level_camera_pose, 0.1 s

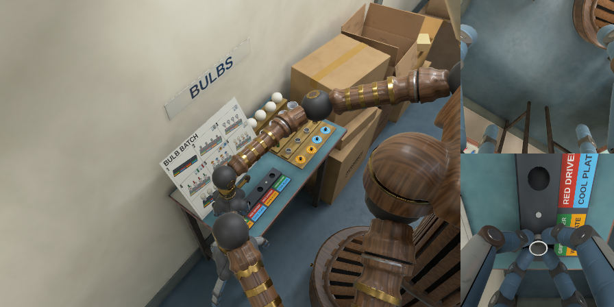R -124 1185 612, 0 100 0, 8 0 -100, 22, tips 0 -20 179, 22 0 179, 1 22 179, -20 0 178. L -76 958 315, 0 100 0, 67 0 75, 195, tips 0 110 179, 110 0 179, 0 -110 179, -110 0 179. Base. Camera 1219, -9 78 62, 99 11 0
R469796403500600500508500400022t500500500i500500500m500500500r500500500 L481739329500600500567500575195t500500500i500500500m500500500r500500500 B500500500

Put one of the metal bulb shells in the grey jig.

R469796403500600500508500400024i502500500m500501500r499500500
